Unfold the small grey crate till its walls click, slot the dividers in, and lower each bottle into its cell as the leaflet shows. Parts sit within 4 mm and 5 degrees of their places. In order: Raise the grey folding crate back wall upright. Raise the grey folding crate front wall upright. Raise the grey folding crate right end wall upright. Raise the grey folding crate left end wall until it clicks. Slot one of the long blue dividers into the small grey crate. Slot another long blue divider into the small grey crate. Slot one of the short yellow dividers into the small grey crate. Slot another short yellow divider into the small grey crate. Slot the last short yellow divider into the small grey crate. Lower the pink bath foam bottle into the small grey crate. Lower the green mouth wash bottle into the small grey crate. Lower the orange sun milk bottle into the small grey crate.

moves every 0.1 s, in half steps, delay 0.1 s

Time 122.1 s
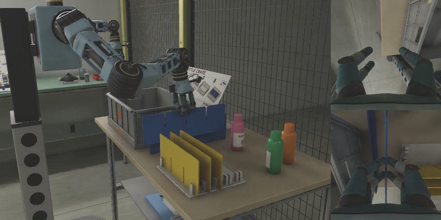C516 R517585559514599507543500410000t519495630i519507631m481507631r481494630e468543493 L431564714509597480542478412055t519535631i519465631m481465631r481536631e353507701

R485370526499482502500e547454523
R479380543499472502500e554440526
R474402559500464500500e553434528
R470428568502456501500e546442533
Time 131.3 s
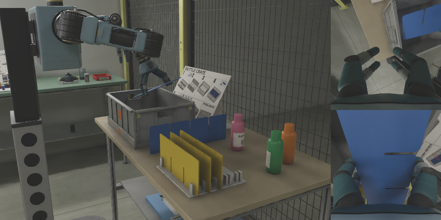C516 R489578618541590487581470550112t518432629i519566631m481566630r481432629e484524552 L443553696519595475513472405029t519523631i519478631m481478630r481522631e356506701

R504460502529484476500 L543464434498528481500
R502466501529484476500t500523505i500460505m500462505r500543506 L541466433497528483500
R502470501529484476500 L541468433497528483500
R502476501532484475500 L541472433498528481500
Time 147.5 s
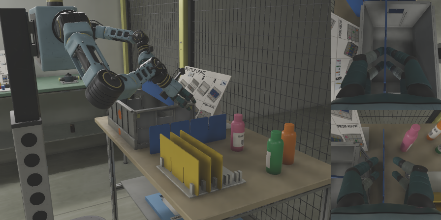C516 R520585570564571530543499410030t519477631i519523631m481522631r481477631e452551485 L482571642526581447410501457000t519505630i519493631m481492630r481506630e397515698

L495562506496500498500
L496566503
L497576501
L497588501
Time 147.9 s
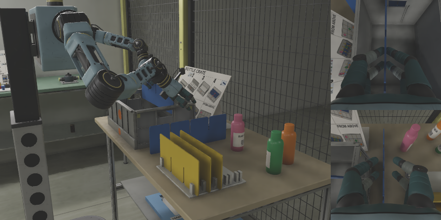C516 R520585570564571530543499410030t519477631i519523631m481522631r481477631e452551485 L482582643526580446410501457000t519505630i519493631m481492630r481506630e397520697

L496598498e512540484
L496600498e516540481
L496594500i500535473r500474484e514538480
L497582501
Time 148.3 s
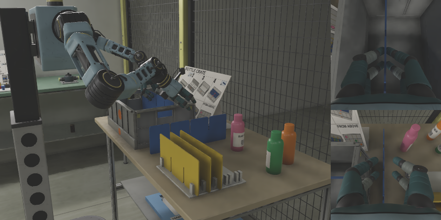C516 R520585570564571530543499410030t519477631i519523631m481522631r481477631e452551485 L482599642526580446410500457000t519505630i519493631m481492630r481506630e399527694

L497566501
L498548499
L498528499
hold
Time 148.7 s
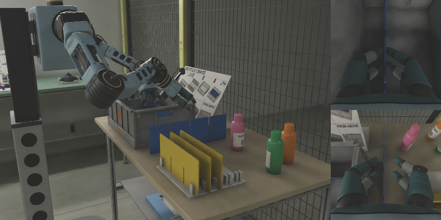C516 R520585570564571530543499410030t519477631i519523631m481522631r481477631e452551485 L482608642526580446410501457000t519506630i519493631m481493630r481506630e400532691

hold
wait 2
Lt500483491i500528481m500522487r500480489
Lt500494497i500511495m500508496r500493497
Lt500501500i500499500m500499500r500501500
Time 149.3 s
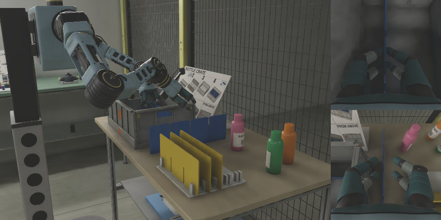C516 R520585570564571530543499410030t519477631i519523631m481522631r481477631e452551485 L482609643527580446410501457000t519506630i519492631m481492630r481507631e400532691

Lt500503500i500497500m500497500r500503500
Lt500505500i500495500m500495500r500505500
Lt500518500i500483500m500482500r500518500
Lt500520500i500482500m500482500r500519500
Lt500514500i500487500m500487500
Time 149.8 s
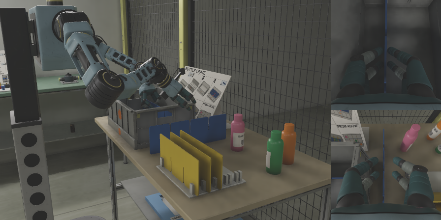C516 R520585570564571530543499410030t519477631i519523631m481522631r481477631e452551485 L482609643527580446410501457022t519519631i519481631m481481631r481518631e400532691

Lr500507500
hold
L498496499
L498478499
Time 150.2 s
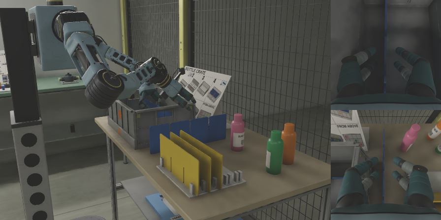C516 R520585570564571530543499410030t519477631i519523631m481522631r481477631e452551485 L482609643527580446410501457040t519528631i519472631m481472631r481528631e400532691

L498454499
L497424501
L495402502500498500500
L491384509498496499500
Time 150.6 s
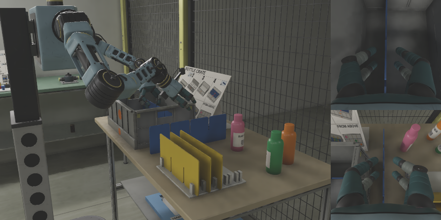C516 R520585570564571530543499410030t519477631i519523631m481522631r481477631e452551485 L482601643527580446410501457040t519528631i519472631m481472631r481528631e398527694

L485376517498494499500
L474376532496490498500e449440533
L462382546495486497500e432448531
L450396562495482496500e410456530
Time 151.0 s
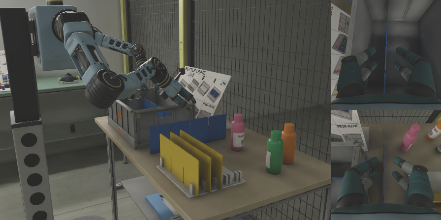C516 R520585570564571530543499410030t519477631i519523631m481522631r481477631e452551485 L479581646530579447412502452040t519528631i519472631m481472631r481528631e390517699

L440412578494476495500e397464524
L430434590494472495500
L424454599492470494500
L421472604492468494500
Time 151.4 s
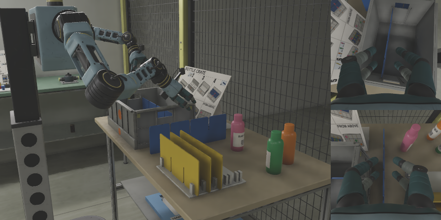C516 R520585570564571530543499410030t519477631i519523631m481522631r481477631e452551485 L471568657539577449418503442040t519528631i519472631m481472631r481528631e376513703

R498502499 L420486606492468494500
R498520504502500501500 L419494608492466494500
R497540510 L417498607492466494500
R496556513 L417500607493466492500
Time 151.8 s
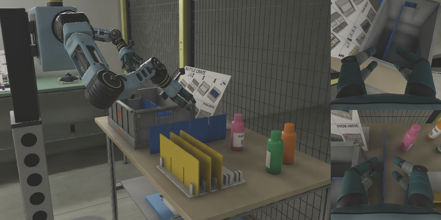C516 R520587570564571530543500410030t519477631i519523631m481522631r481477631e451552485 L457564677553572455433503426040t519528631i519472631m481472631r481528631e350509700

R498564514 L417500607495466493500
R500564509e488520521 L419500608494466495500
R502562505e491516518 L420500606494466495500
R504558502 L425500599494468495500
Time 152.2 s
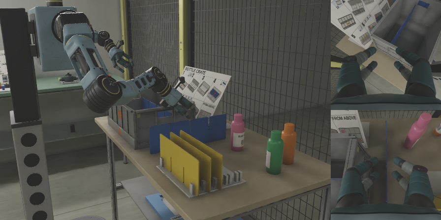C516 R520597573564571530543500410030t519477631i519523631m481522631r481477631e449556489 L444564696564568464449502414040t519528631i519472631m481472631r481528631e337505694

R504556502 L432500590495470493500
R504552500 L443500572495476496500e463498475
R504548500 L455498556497482496500e475506483
R503534499 L472500535499488497500e484504488
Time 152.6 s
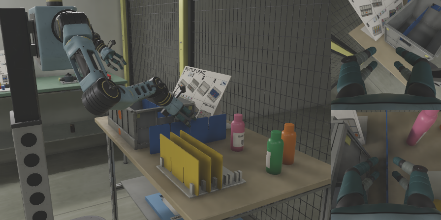C516 R521606573564571530543500410030t519477631i519523631m481522631r481477631e448559491 L433564711571565472464500407040t519528631i519472631m481472631r481528631e330505689

hold
L496500503500498500500
L499498497
hold
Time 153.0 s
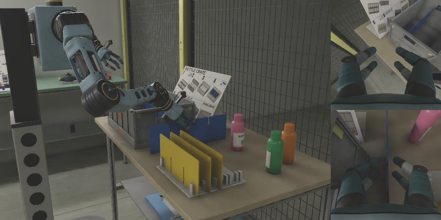C516 R522610574564571530543500410030t519477631i519523631m481522631r481477631e447560492 L430564714573564475467500406040t519528631i519472631m481472631r481528631e329505689

hold
hold
hold
R500500496 L500498496
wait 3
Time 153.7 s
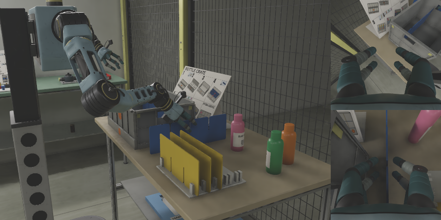C516 R522610573564571530543500410030t519477631i519523631m481522631r481477631e447560492 L431564714572564475467500406040t519528631i519472631m481472631r481528631e329505689

hold
Rt500505500i500495500m500495500r500505500
hold
Rt500505500i500495500m500495500r500505500
Rt500505500i500495500m500495500r500505500
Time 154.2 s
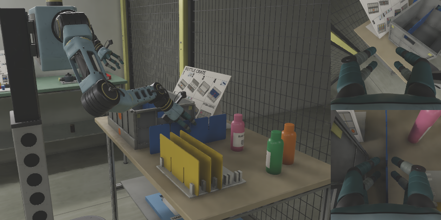C516 R522610573564571530543500410020t519482631i519518631m481518631r481481631e447560492 L431564714572564475467500406040t519528631i519472631m481472631r481528631e329505689

Rt500505500i500495500m500495500r500505500
Rt500505500i500495500m500495500r500505500
Rt500505500i500495500m500495500r500505500
Rt500505500i500495500m500495500r500505500
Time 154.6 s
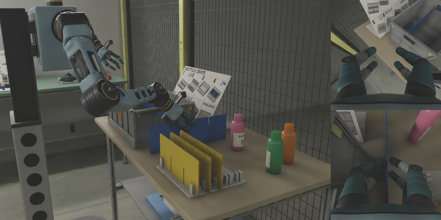C516 R522610573564571530543500410009t519488631i519513631m481512631r481487631e447560492 L431564714572564475467500406040t519528631i519472631m481472631r481528631e329505689

Rt500505500i500495500m500495500r500505500
Rt500505500i500495500m500495500r500505500
Rt500503500i500495500m500495500r500505500
Rt500501500i500498500m500498500r500503500
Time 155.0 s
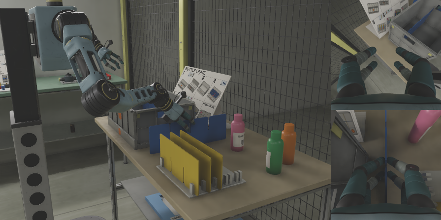C516 R522610573564571530543500410001t519492632i519509632m481509632r481492632e447560492 L431564714572564475467500406040t519528631i519472631m481472631r481528631e329505689

Rt500509495i500486493m500486493r500512494
Rt500518490i500474484m500474484r500524485
R501500498502502501500t500523486i500467477m500467477r500532478
Rr500531478
R499486497r500530479
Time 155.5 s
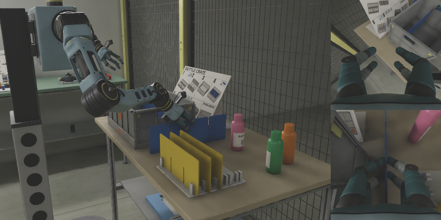C516 R522610573564571530543500410000t519494630i519507631m481507631r481493631e447560492 L431564714572564475467500406040t519528631i519472631m481472631r481528631e329505689

R498466499500500500500t500521488
R498438499
R498412499e524474483
R498390499
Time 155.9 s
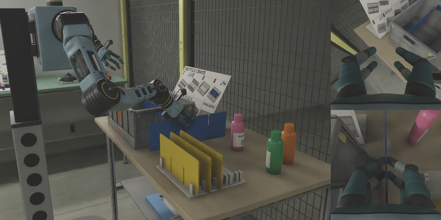C516 R522604573564571530542501409000t519494630i519507631m481507631r481494630e449558490 L431564714572564475467500406040t519528631i519472631m481472631r481528631e329505689

R498376499500498500500
R495368502500496500500
R488366507500490500500e539464492
R479370516500482500500e541464493
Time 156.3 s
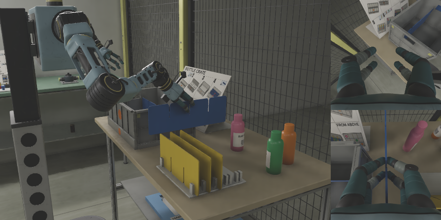C516 R521584574563571531543501410000t519494630i519507631m481507631r481494630e454552488 L431564714572564475467500406040t519528631i519472631m481472631r481528631e329505689

R467380526500472500500e538464494
R454402536500462500500e532470498
R447428541500456500500e523476498
R442456546500454500500e517482497
